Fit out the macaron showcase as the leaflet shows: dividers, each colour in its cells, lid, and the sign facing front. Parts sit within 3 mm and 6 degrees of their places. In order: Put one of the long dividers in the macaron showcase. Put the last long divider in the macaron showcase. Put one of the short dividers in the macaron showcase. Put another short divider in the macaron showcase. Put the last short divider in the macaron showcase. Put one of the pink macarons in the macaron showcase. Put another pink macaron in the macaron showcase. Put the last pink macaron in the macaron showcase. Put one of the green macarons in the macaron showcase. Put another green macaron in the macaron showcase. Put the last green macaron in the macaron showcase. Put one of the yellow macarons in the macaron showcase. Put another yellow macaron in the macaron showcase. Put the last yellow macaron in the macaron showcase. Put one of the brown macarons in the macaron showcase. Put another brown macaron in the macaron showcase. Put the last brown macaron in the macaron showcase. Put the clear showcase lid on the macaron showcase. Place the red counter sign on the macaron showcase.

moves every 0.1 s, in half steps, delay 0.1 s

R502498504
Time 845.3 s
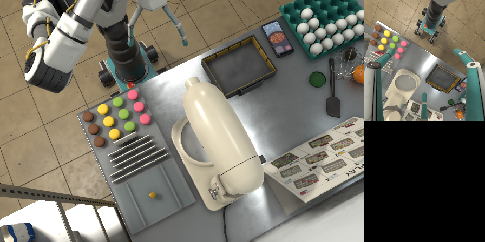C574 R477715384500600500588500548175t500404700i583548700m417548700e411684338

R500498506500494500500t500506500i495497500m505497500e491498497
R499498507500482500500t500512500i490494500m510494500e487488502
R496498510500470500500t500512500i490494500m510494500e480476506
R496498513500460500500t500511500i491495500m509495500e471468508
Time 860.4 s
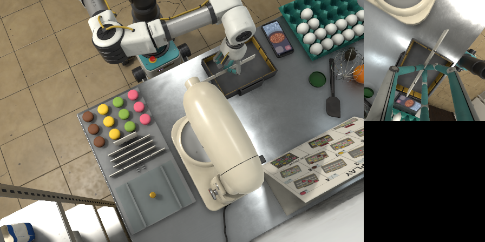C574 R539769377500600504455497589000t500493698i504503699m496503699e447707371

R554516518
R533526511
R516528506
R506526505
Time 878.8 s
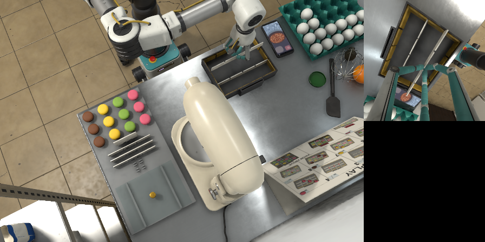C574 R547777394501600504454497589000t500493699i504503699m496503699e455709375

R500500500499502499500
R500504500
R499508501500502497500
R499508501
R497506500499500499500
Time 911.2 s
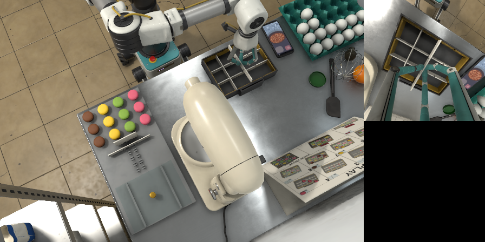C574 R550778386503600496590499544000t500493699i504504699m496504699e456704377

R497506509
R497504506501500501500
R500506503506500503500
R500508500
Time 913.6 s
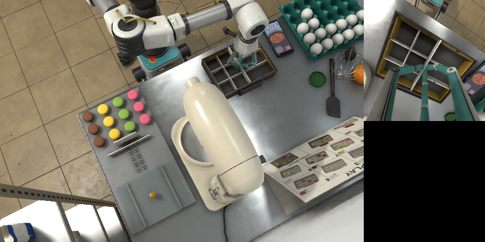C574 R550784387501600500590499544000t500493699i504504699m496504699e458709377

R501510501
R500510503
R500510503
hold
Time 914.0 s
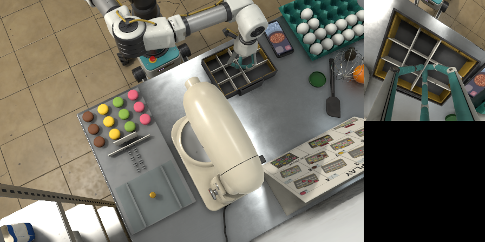C574 R550787387501600500590499544000t500493699i504504699m496504699e458710376

R500502503
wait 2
Rt500510496i490492495m512492495
Rt500499500i500500501m500500501
Ri501500500m499500500
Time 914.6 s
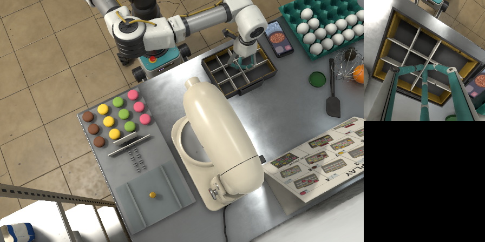C574 R550787387501600499590499544000t500493699i504504699m496504699e458710376

Rt500499500i501501500m499501500
Rt500499500i501501499m499501499
Rt500498500i502501500m498501500
Rt500494500i505502500m494502500
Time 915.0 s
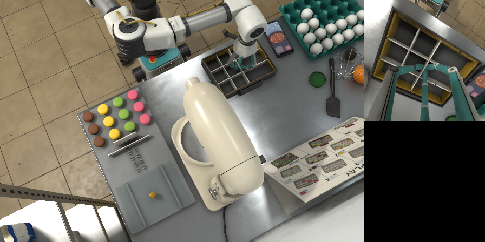C574 R550788387501600500590499544004t500491699i506505699m494506699e458711376

Rt500495500i505502500
Rt500498500i504501500m496501500
Rm498500500
Rm498500500
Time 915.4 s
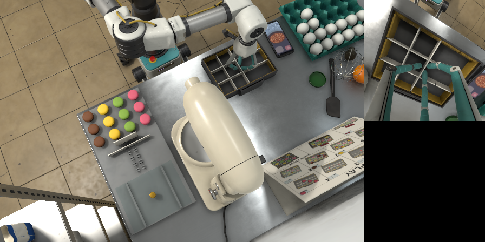C574 R550788387501600500590499544014t500485699i511507699m490507699e458711376

Rm497500500
Rm497500501
hold
Rm497500501
hold
Rm496501501
hold
R501490501
R501480501
R500466503
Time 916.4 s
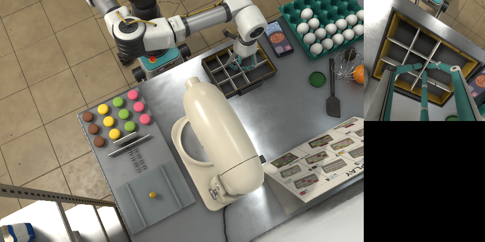C574 R550787387501600500590499544015t500486699i512507699m488507699e458710376

R497452503500498500500m499500500e496474504
R484436496501492499500m502500499e483468498
R467428489501484499500e461464489
R437438477501476496500
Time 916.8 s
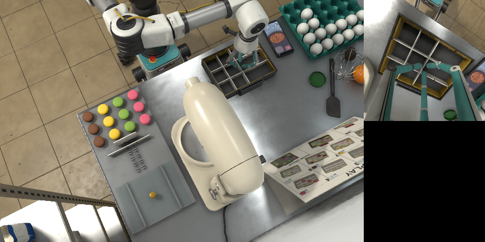C574 R549780387501600500589499545017t500486699i512507699m486508700e456706377

R410454465503472494500m501499500
R391474456505468494500
R382488451507464495500e372514453
R381496452507460495500e375520461
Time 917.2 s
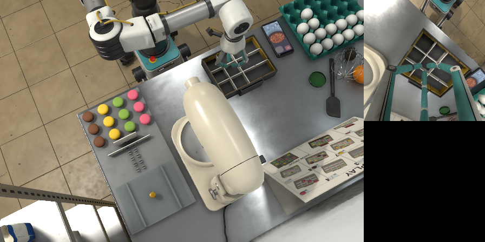C574 R535771381505600502581495559015t500486699i512507699m487507699e440703370

R382498454507458495500e376520469
R384498455507456495500
R386500455507456495500
R389498455508456497500
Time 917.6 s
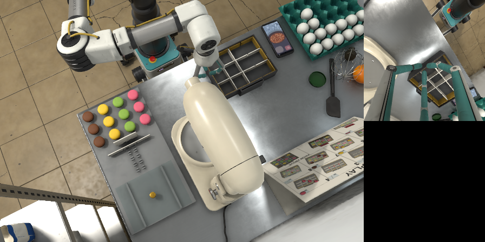C574 R514771372507599507563490577015t500486699i512507699m488507699e418707364

R392496455507458498500
R393498453507458498500e411522502
R399498447507456498500e418518506
R407498438510456498500
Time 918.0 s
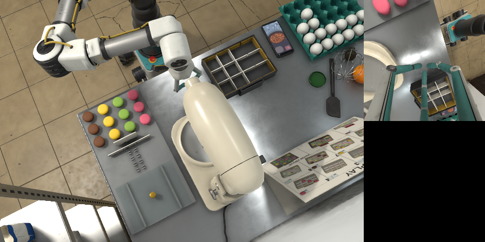C574 R495771364507599514541485590015t500486699i512507699m488507699e399712363

R417498428510456498500
R426498415510456501500
R431498406508456500500
R435498402507456501500e504506498
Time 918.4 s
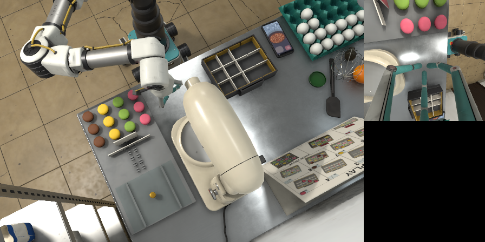C574 R479771352504598521515478596015t500486699i512507699m488507699e390715363

R435498399507456501500e514486499
R434498398509458503500e528470499
R435498396509458503500e540456501
R434498395506460503500e550462500
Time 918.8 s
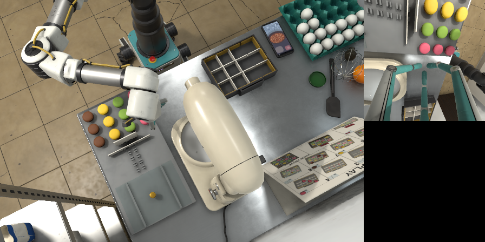C574 R467771334497596527490472596015t500486699i512507699m488507699e392714363

R434496395506462503500e562468500
R434502401503466503500e569488496
R439510410503470503500e572504496
R448524435500474503500
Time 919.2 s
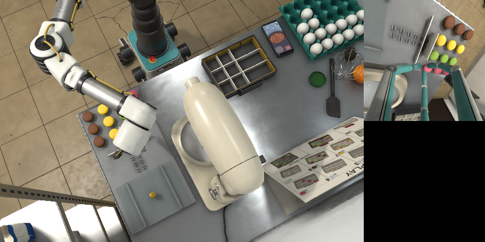C574 R454771315490594531469467589015t500486699i512507699m488507699e401708363

R460536463500480503500
R474542490500488503500
R485540505
R492534512
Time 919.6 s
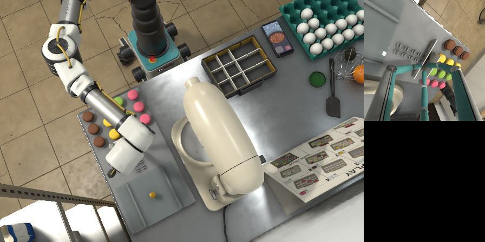C574 R446777306485594531458466584015t500486699i512507699m488507699e407711362

R495528514
R498520511
R500512508
R500504506
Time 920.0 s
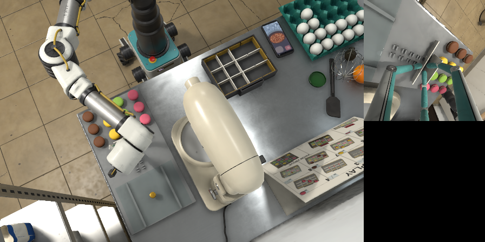C574 R445783307484594531458465584015t500486699i512507699m488507699e403714362

hold
hold
R497508509
R498516511
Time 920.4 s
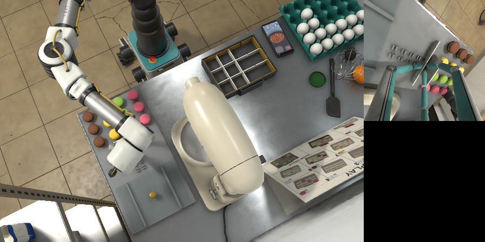C574 R445783308484594531458466584015t500486699i512507699m488507699e403714362

R496522513
R496522513
R498518511
R497512509
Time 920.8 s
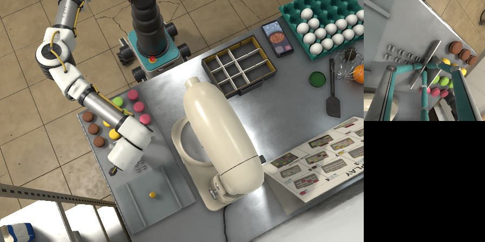C574 R444788309484594531458466584015t500486699i512507699m488507699e400716362

hold
hold
R502498504
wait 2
Rt500505500i496498500m504498500
hold
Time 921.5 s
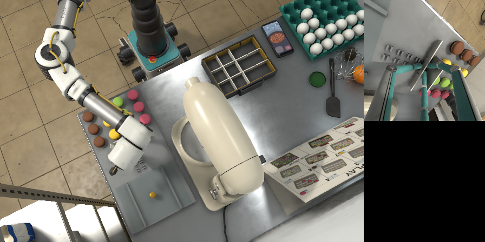C574 R444789310484594531458466584015t500486699i512507699m488507699e399717362

Rt500505500i496498500m504498500
Rt500501500i496498500m504498500
Ri496497500m504497500
Ri496497500m504497500
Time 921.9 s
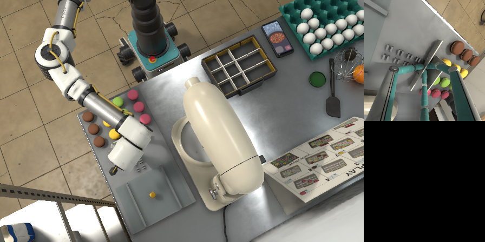C574 R444789310484594531458466584006t500490700i508505700m492505700e399717362

Ri496497500m505497500
Rt500506498i495496497m506496497
Rt500513495i486491493m514491493
Rt500520492i478487488m522487488
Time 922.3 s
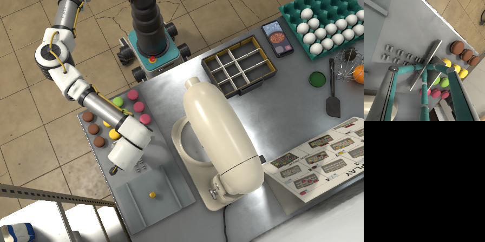C574 R444789310484594531458466584002t500490700i505503700m495503700e399717362

Rt500520492i477487488m523487488
hold
hold
R500490503
